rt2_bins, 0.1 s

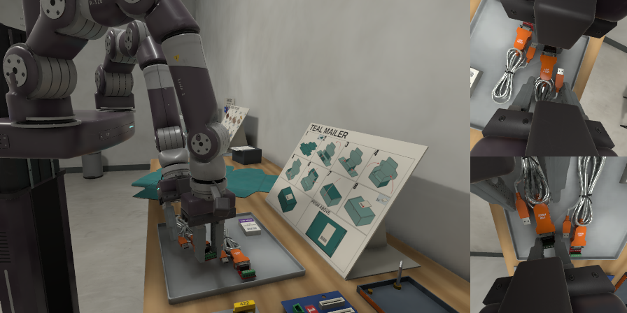R 425 -315 46, 0 0 -100, 88 48 0, 25. L 375 -241 48, 25 -46 -85, -87 -48 0, 55. Base. Camera 464 -812 355, 2 97 -22, 100 -2 3

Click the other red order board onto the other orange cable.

0 128 129 128 127 128 127 131 128 128 128 128 128 128 173 128 128 128
